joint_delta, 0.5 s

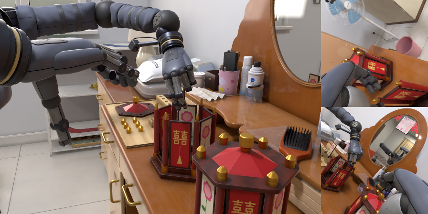R joints 77 109 -70 123 146 -42 -53, 401 -331 322, 33 37 -86, 58 64 50, 96, tips 15 -12 123, 21 106 124, 4 106 125, -13 107 122, -28 104 102. L joints 96 30 -96 88 114 -47 -57, 575 2 216, 33 -9 -94, 19 98 -3, 23, tips 15 -28 125, 23 -66 126, 7 -66 126, -10 -41 60, -21 -40 54. Torso joints 649. Base. Camera 464 -749 462, 7 94 -32, 100 -7 1

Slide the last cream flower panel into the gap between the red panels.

Rt500500500 L554602437588383566755502t500501500i500500500m500499500r500500504l500501505 B500500500
